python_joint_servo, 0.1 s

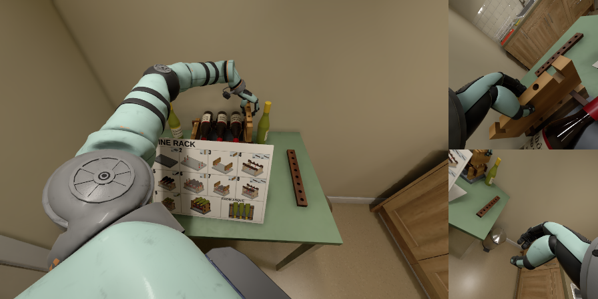R joints 47 104 -27 141 110 -70 59, 345 -256 352, 0 0 -100, 92 38 0, 26, tips 12 20 105, 20 59 105, 6 59 105. L joints 77 65 -88 52 -59 65 98, 592 387 211, 0 1 -100, -64 77 0, 17, tips 13 -24 104, 20 -53 105, 5 -54 105. Torso joints 368. Base. Head 42 46. Camera 66 54 639, 50 46 -73, 67 -75 -2
right.servo_j([0.814, 1.813, -0.463, 2.452, 1.916, -1.220, 1.026])
right.gripper.move(0.026)
right.move_thumb(0.012, 0.020, 0.105)
right.move_index(0.020, 0.059, 0.105)
right.move_middle(0.006, 0.059, 0.105)
left.servo_j([1.341, 1.127, -1.533, 0.900, -1.028, 1.134, 1.710])
left.gripper.move(0.017)
left.move_thumb(0.013, -0.024, 0.104)
left.move_index(0.020, -0.053, 0.105)
left.move_middle(0.005, -0.054, 0.105)
torso.move(0.368)
base.move(0.000, 0.000, 0.000)
head.move(0.728, 0.800)

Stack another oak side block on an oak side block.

right.servo_j([0.813, 1.815, -0.463, 2.453, 1.916, -1.217, 1.024])
right.move_thumb(0.013, 0.020, 0.105)
right.move_middle(0.005, 0.059, 0.105)
left.servo_j([1.345, 1.127, -1.540, 0.908, -1.035, 1.132, 1.723])
left.gripper.move(0.002)
left.move_thumb(0.014, -0.039, 0.099)
left.move_index(0.019, -0.045, 0.102)
left.move_middle(0.005, -0.047, 0.102)
head.move(0.727, 0.800)
